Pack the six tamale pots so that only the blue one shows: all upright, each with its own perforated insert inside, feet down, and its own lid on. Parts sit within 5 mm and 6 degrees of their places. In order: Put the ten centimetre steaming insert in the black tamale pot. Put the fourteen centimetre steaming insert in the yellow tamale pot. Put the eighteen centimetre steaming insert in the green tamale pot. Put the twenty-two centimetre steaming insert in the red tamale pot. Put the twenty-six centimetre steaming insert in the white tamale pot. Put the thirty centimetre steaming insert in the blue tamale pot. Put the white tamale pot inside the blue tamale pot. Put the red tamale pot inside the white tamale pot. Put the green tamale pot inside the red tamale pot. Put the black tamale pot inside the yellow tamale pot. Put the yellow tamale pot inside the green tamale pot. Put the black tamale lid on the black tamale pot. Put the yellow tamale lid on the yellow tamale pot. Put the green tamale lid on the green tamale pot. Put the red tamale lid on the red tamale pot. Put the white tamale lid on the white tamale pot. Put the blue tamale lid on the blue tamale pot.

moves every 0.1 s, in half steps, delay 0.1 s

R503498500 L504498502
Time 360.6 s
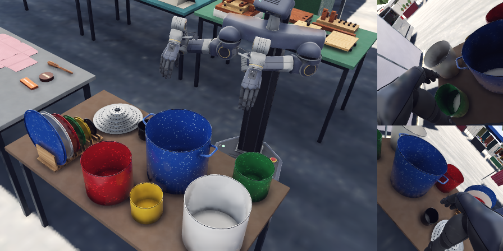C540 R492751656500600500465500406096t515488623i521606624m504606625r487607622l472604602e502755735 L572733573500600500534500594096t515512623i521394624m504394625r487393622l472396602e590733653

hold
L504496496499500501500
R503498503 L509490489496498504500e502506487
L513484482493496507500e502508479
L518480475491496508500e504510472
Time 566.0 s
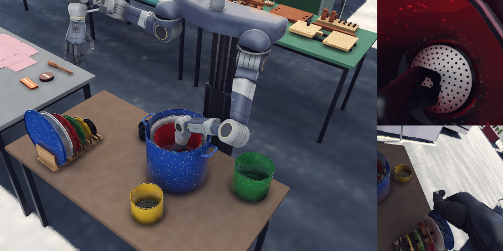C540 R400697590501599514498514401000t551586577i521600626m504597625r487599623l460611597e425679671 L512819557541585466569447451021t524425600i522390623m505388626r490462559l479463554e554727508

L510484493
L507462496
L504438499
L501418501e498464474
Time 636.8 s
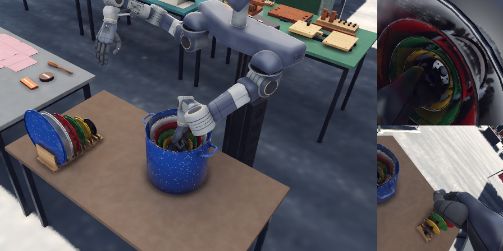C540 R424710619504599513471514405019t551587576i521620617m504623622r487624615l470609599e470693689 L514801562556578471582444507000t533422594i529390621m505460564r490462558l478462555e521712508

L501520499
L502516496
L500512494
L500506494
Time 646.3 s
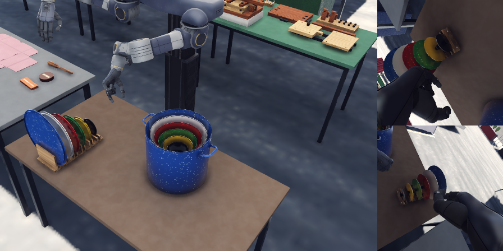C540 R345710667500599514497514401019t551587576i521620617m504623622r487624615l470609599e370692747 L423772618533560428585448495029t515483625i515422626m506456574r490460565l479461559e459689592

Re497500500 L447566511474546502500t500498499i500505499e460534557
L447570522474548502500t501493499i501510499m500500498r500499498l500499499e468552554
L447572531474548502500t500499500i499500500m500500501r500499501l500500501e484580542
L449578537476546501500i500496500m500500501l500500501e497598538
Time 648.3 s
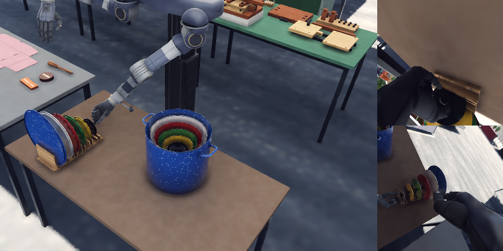C540 R345710667500599514497514401019t551587576i521620617m504623622r487624615l470609599e370692747 L389825632460520411563436457025t515481624i515425625m506456575r490459566l479461560e456736627

L489498480
L489496483
L493496490
hold
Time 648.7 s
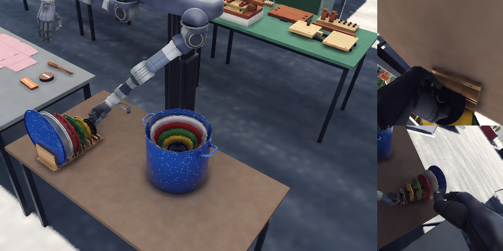C540 R345710667500599514497514401019t551587576i521620617m504623622r487624615l470609599e370692747 L386825628460521411563436456025t515481624i515425625m506456575r490459566l479461560e457737625

hold
hold
L501496499t500495500i500505500
hold
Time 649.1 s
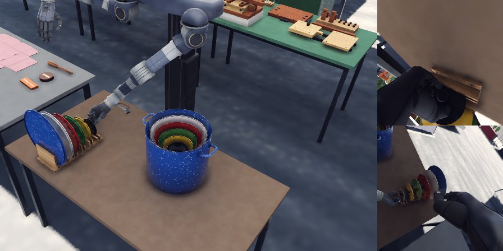C540 R345710667500599514497514401019t551587576i521620617m504623622r487624615l470609599e370692747 L386825627460521411563436456024t515480624i515426625m506456575r490459566l479461560e457737624

Lt500495500i500505500
Lt500496500i500505500
Lt500496500i500505500
Lt500496500i500505500
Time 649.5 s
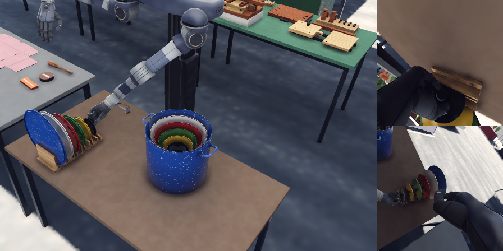C540 R345710667500599514497514401019t551587576i521620617m504623622r487624615l470609599e370692747 L386824627460521411563436456015t515474624i515432625m506456575r490459566l479461560e457737624

Lt500496500i500505500
Lt499500500i500501500
Lt500494498i501507498m500500499r500500499l500500499
Lt501487496i502513496m500500497r500500497l501500497
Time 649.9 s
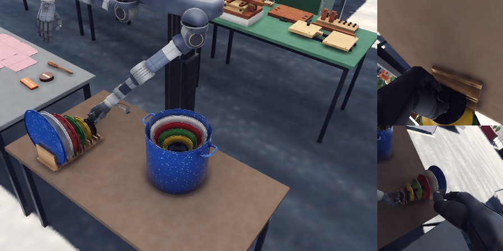C540 R345710667500599514497514401019t551587576i521620617m504623622r487624615l470609599e370692747 L386824627460521411563436456012t515473625i515435626m506456575r490459566l479461560e457737624

Lt501483495i502516495
Lm500500497r500500497l501499497
L503494500t501483496i502516495m500500497r500500497l501500497
L503488500m500500497l500500498
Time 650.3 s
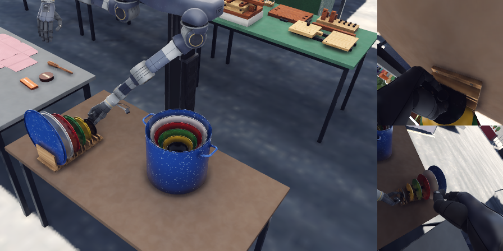C540 R345710667500599514497514401019t551587576i521620617m504623622r487624615l470609599e370692747 L386824627460521411563436456010t515471624i515436625m506456571r491459563l479461556e457737624

L501482499t502484495m500500497r499500497l500500498
L503480500
L503486500m500500497r500500497l500499498
hold
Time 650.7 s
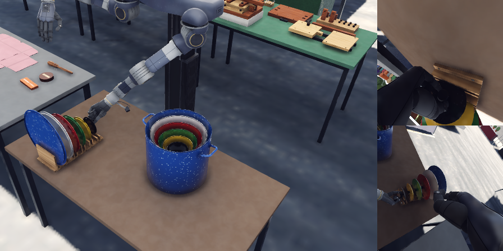C540 R345710667500599514497514401019t551587576i521620617m504623622r487624615l470609599e370692747 L386821627460521411563436456010t515470624i515436625m506456568r490460560l479461554e457735622

L501498501m500500497r500499498l500499498
hold
Lm500499497r500499499l500499499
L503498500
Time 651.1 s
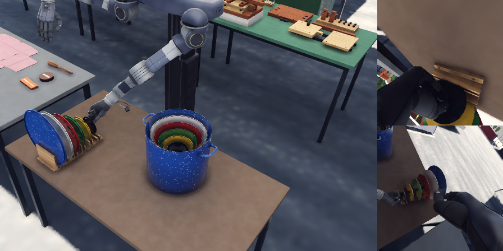C540 R345710667500599514497514401019t551587576i521620617m504623622r487624615l470609599e370692747 L386821627460521411563436456010t516470624i515436625m507456564r490459557l478459552e457735621

L503486500t501484495r500499499l500499499
L503464500
L507438496503498500500e490460457
L514416492509494497500e494444438
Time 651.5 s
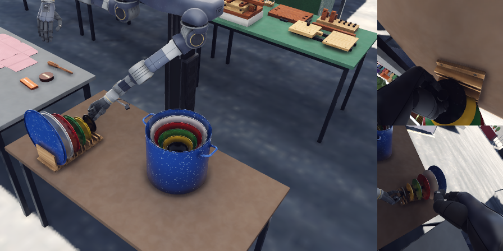C540 R345710667500599514497514401019t551587576i521620617m504623622r487624615l470609599e370692747 L386816627460522411563436456010t515470624i515436625m507455563r490458556l478458551e456733619

L527404485517490495500e504440422
L538400479526486495500e519432409
L548402472534482493500
L556408467538480491500
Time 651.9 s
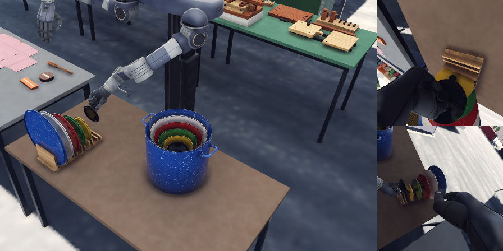C540 R345710667501599514497514401019t551587576i521620617m504623622r487624615l470609599e370692747 L392796623467537413565442451010t515470624i515436625m507455563r490458556l478458551e457720602

L564414460543478490500
L569422457544476489500e584452411
L571428456547476489500e596458421
L575436454547476489500e607462430
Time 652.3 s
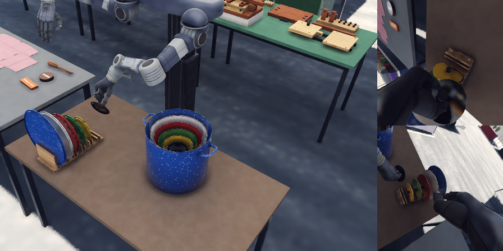C540 R345710667501599514497514401019t551587576i521620617m504623622r487624615l470609599e370692747 L407779615484565426569453444010t515470624i515436625m507455563r490458556l478458551e473708581

L578442452547476489500
L581446449547476489500
L584450446547476489500
L585456445547476489500
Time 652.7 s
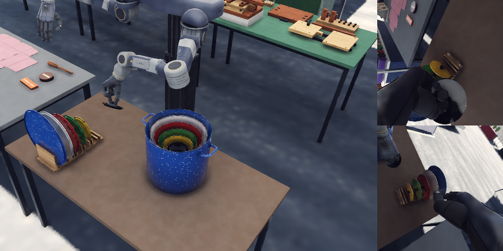C540 R345710667501599514497514401019t551587576i521620617m504623622r487624615l470609599e370692747 L424768605501588452576468443010t515470624i515436625m507455563r490458556l478458551e499702568

L588462445544478489500e632498497
L590466444543480490500e627502510
L590472444541480491500e618510521
L592478444538480491500
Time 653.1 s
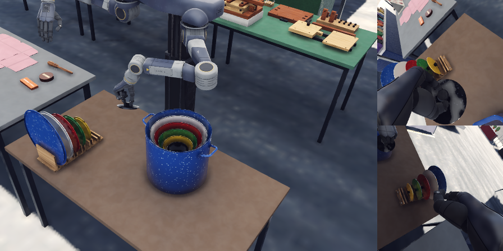C540 R345710667501599514497514401019t551587576i521620617m504623622r487624615l470609599e371692747 L444761594513598483582480447010t515470624i515436625m507455563r490458556l478458551e528701567

L594482442536482491500
L594490442533484491500e578520537
L594496442531486493500e567514536
L594502442527486494500e557510534
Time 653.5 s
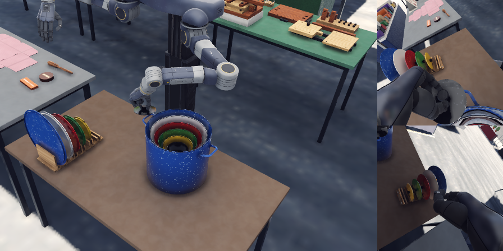C540 R345710667500599514497514401019t551587576i521620617m504623622r487624615l470609599e371692747 L464758583519597511588488454010t515470624i515436625m507455563r490458556l478458551e550706575

L594512445521488494500e546510531
L592522449519490494500e533512527
L588534451516492496500e525516523
L584546452511494498500e518518519
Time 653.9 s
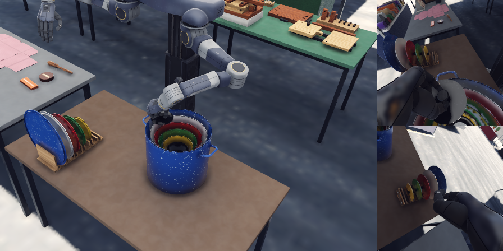C540 R345710667500599514497514401019t551587576i521620617m504623622r487624615l470609599e370692747 L484761572521593529591492460010t515470624i515436625m507455563r490458556l478458551e561708582

L574560459509498497500t500485495i503517494r499499499e507524513
L562576467e500526508
L545588477501500499500e493534507
L526594487e484540504
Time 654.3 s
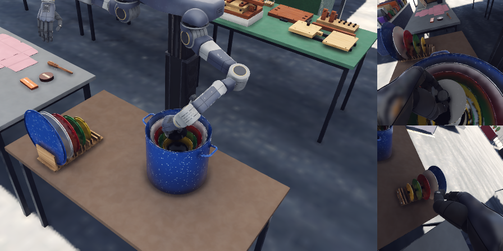C540 R345710666500599514497514401019t551587576i521620617m504623622r487624615l470609599e370692747 L499776563521591534592493461010t514471624i515437625m507455563r490457556l478458551e563713586

L511584495499500499500e480534499
L503564500
L501540501
hold
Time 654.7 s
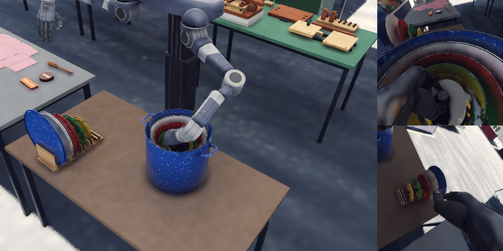C540 R345710666500599514497514401019t551587576i521620617m504623622r487624615l470609599e370692747 L501792562522591535592493461010t514471624i515437625m507455563r490457556l478458551e560721587

L501502501t502483495i502516495
hold
hold
hold
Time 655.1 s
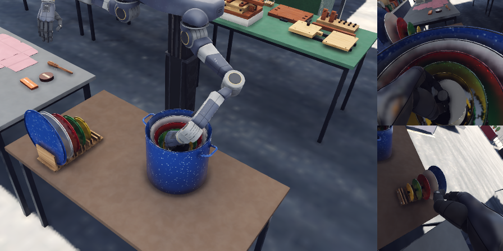C540 R345710666500599514497514401019t551587576i521620617m504623622r487624615l470609599e371692747 L501794562522591534592493461010t514471624i515436625m507455563r490457556l478458551e559722587

hold
L499498501
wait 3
L501504504497500508500
L501510504497500517500
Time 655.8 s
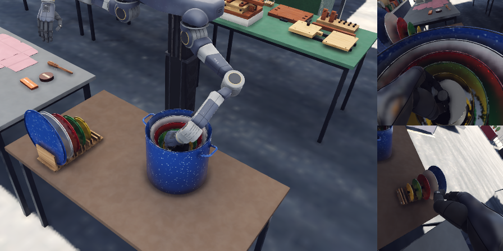C540 R345710667500599514497514401019t551587576i521620617m504623622r487624615l470609599e370692747 L501794562522591534592493461010t514471624i515436625m507455563r490457556l478458551e559722587

L503512503497500514500
L503512503498500507500
L501510501
L500510500
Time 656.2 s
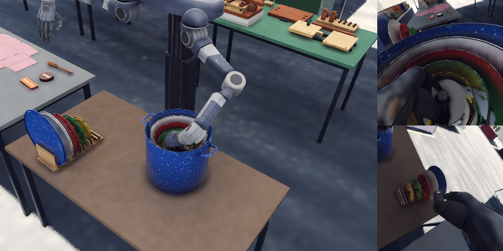C540 R345710667500599514497514401019t551587576i521620617m504623622r487624615l470609599e370692747 L501796563514594532592500461010t514471624i515436625m507455563r490457556l478458551e561726590

hold
L501502501t503484496
hold
hold
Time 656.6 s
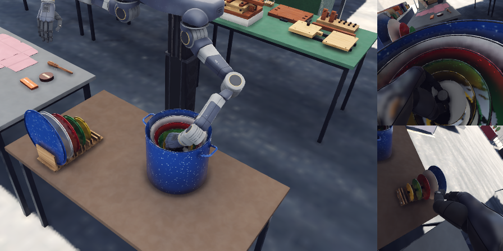C540 R345710667500599514497514401019t551587576i521620617m504623622r487624615l470609599e370692747 L501797562514594532592500461010t515471624i515436625m507455563r490457556l478458551e560726590

L500494503503500492500
L499490501505500482500
L499494501505500485500
L501504501
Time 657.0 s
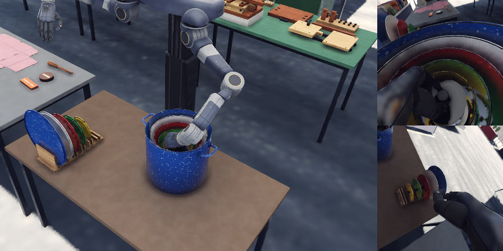C540 R345710666500599514497514401019t551587576i521620617m504623622r487624615l470609599e370692747 L501797563520592534592495461010t516471624i515436625m507455563r490457556l478458551e559725588

L501510501
L501512501
L503510500
Lt502482494i502513496
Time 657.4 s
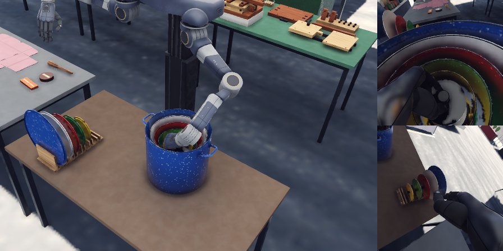C540 R345710667500599514497514401019t551587576i521620617m504623622r487624615l470609599e370692747 L501797563522591535592493461011t515473625i515438625m507455562r490457556l478458551e557725587

hold
hold
Lt501486496i501510497
L504506502t500495499i500503499
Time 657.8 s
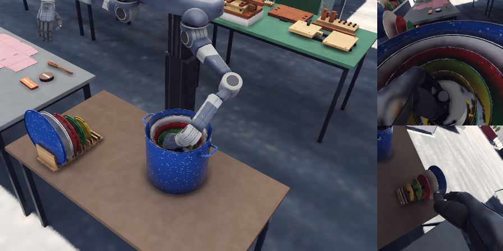C540 R345710667500599514497514401019t551587576i521620617m504623622r487624615l470609599e370692747 L500798563521591535592494461012t515473624i515438624m507455562r490457556l478458551e557725587

Lt500501500i500499500
L503504500t500502500i500497500
L503502500t500503500i500496501e499492496
L503496500t500504500i500494501
L504476502t500506500i499488501m500501505r500502504l500502504
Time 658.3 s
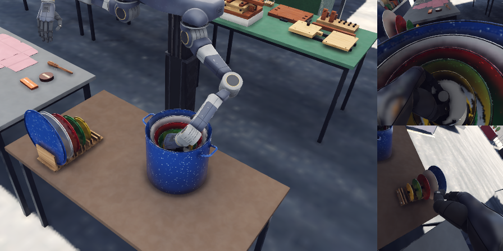C540 R345710667500599514497514401019t551587576i521620617m504623622r487624615l470609599e370692747 L501797563522591535592493461016t515476625i516436624m507455562r490457556l478458551e557725587

L503452503t500504500i499488501m500501506r500501504l500501503
L500422503i499494501m500500506r500502507l501502506e520462495
L493402504i500499500m500500506l501500503
L477400513m500500505r500500504l500500503
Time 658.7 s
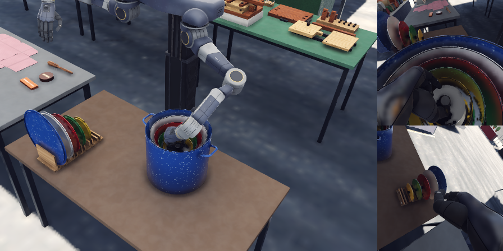C540 R345710666500599514497514401019t551587576i521620617m504623622r487624615l470609599e371692747 L501785563522591535592492461026t515481625i515425626m507456569r490459562l478460556e561720586

L458410525500500500500m500501504r500500502l500500502e503464489
L435428536496502501500r500500502e492470483
L418446544491504503500e480482478
L409468549487506504500r500500501l501500501e471490475
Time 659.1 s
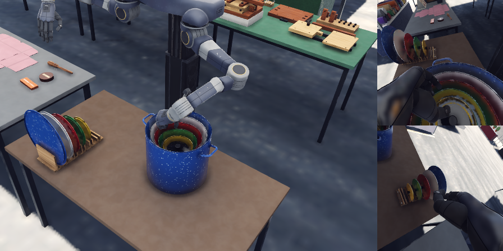C540 R345710667500599514497514401019t551587576i521620617m504623622r487624615l470609599e370692747 L489767568522592532591492460025t515481625i515426625m507457574r490460565l478460558e562711584

L405484553484508504500e461494470
L405496556480510505500r500500501e450498467
L405506553476512506500l500501501e445498467
L405514553471512508500e435494465
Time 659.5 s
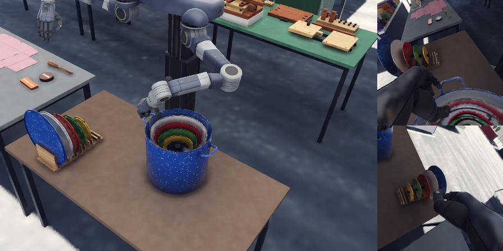C540 R345710667500599514497514401019t551587576i521620617m504623622r487624615l470609599e370692747 L468764579522596518589488455025t515481625i515426625m507457574r490460566l479460559e554710578

L406520555470514509500e428496466
L406524555467516509500e415496467
L408528554464516509500e403494470
L410532554462518509500e395490475
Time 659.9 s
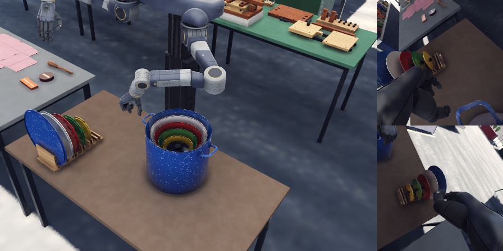C540 R345710667500599514497514401019t551587576i521620617m504623622r487624615l470609599e371692747 L447769590517598492584481449025t515481625i515426625m507457574r490460566l478461560e537708570

L412538552460520510500
L412542552456520511500
L413544551454522513500
L415546550454522513500
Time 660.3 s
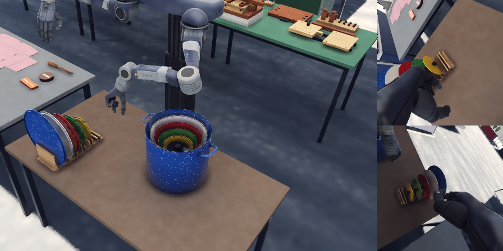C540 R345710667500599514497514401019t551587576i521620617m504623622r487624615l470609599e371692747 L426777600507592461577470444025t515481625i515426625m507457574r490460566l478461560e512708567

L418550550451522513500e371522541
L422554548450524514500
L424556544449524512500
L426558541450524511500
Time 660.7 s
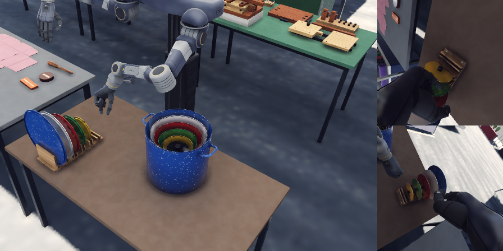C540 R345710667500599514497514401019t551587576i521620617m504623622r487624615l470609599e371692747 L407788610490572432571457444025t515481625i515426625m507457574r490460566l478461560e484712576

L431562540450524511500e408538589
L434570537450522511500e419542601
L437576535451522513500e434550611
L447582528457520510500e457558612
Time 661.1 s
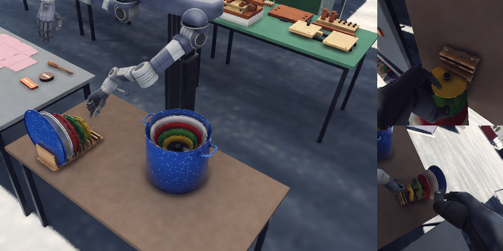C540 R345710667500599514497514401019t551587576i521620617m504623622r487624615l470609599e370692747 L390801619472542414565442451025t515481625i515426625m507457574r490460566l478461560e463721595

L460584518464516509500e477558607
L480572508480510505500e492548579
L496552498491504503500e503532547
L503528492
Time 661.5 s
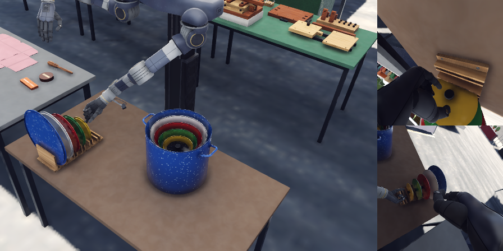C540 R345710667500599514497514401019t551587576i521620617m504623622r487624615l470609599e370692747 L382816623462522410564436457025t515481625i515426625m507457574r490460566l478461560e457732617

hold
L503500497
hold
L501500499
L499504493500502500500
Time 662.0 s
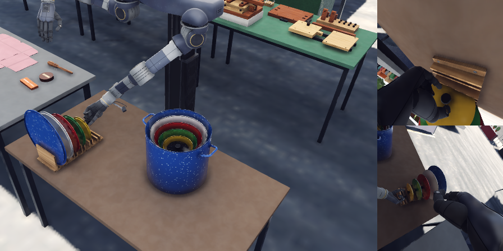C540 R345710667500599514497514401019t551587576i521620617m504623622r487624615l470609599e370692747 L382819622462521410564436457025t515481625i515426625m507457574r490460566l478461560e457735620

L495506486500504500500
L494502481
L491498481
L489496483
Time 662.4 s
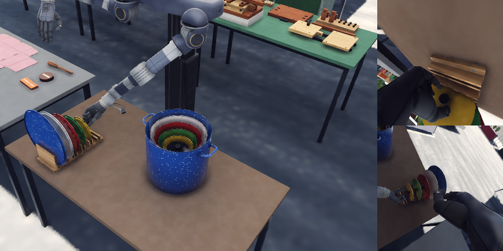C540 R345710667500599514497514401019t551587576i521620617m504623622r487624615l470609599e370692747 L381820620460521411563436456025t515481625i515426625m507457574r490460566l478461560e458735619

L491496484
L495498491
hold
hold
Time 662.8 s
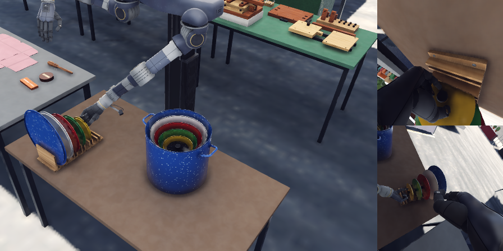C540 R345710667500599514497514401019t551587576i521620617m504623622r487624615l470609599e370692747 L378820617460521411563436456025t515481625i515426625m507457574r490460566l478461560e458735619

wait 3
L504498499
hold
hold
L503498500
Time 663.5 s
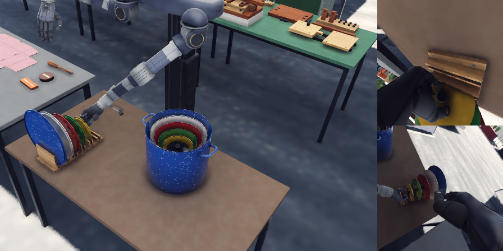C540 R345710667500599514497514401019t551587576i521620617m504623622r487624615l470609599e370692747 L378820617460521411563436456025t515481625i515426625m507457574r490460566l478461560e458735618

hold
Lt500495500i500504500
Lt500494500
L500496500i500504500
Lt500495500i500504500
Lt500495500i500504500
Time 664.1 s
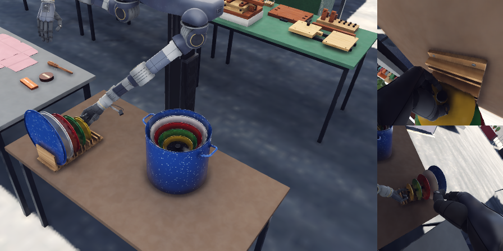C540 R345710667500599514497514401019t551587576i521620617m504623622r487624615l470609599e370692747 L378820617460521411563436456018t515476625i515429625m507457574r490460566l478461560e458735618

Lt500495500i500504500
Lt500495500i500504500
Lt500500499i500504500
Lt500496499i500503499
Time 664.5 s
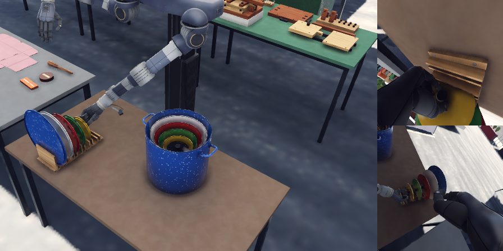C540 R345710667500599514497514401019t551587576i521620617m504623622r487624615l470609599e370692747 L378819617460521411563436456011t515471625i515433626m507457574r490460566l478461560e458735618

Lt501490497i501509497m500500498r500500498l501499498
Lt502483495i502515495m500500497r500500497
Lt502483495i503516495m500500497l501499497
L504498502m500500497r500500497
L504494502m500500497r500500497l501500498
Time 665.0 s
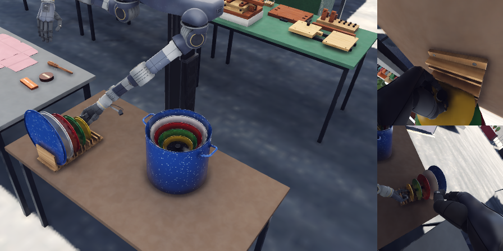C540 R345710667500599514497514401019t551587576i521620617m504623622r487624615l470609599e370692747 L378819617460521411563436456009t515470624i515435625m507457571r490460564l479460557e458735618

L504488502m500500497r500500497l500500498
L504480502m500500497r500500497l500500498
L504476502
R504498502 L503474503m500500497r500499497l500499498
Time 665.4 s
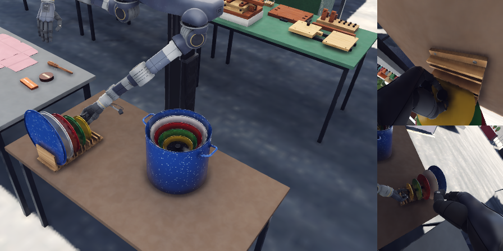C540 R345710667501599514497514401019t551587576i521620617m504623622r487624615l470609599e370692747 L378817617460521411563436456009t515469624i516435625m507457567r490460560l479460555e458733616

L501476501
L503484500
Lm500499498r500499498l500499498
hold
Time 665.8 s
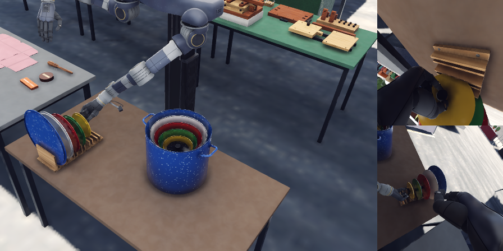C540 R345710667500599514497514401019t551587576i521620617m504623622r487624615l470609599e371692747 L378813617460521411563436456009t515469624i516435625m507457565r490459558l478459553e457731613

hold
L501474501m500499499r500499499e493482490
L506448500e492466471
L514422495510496499500e500450445
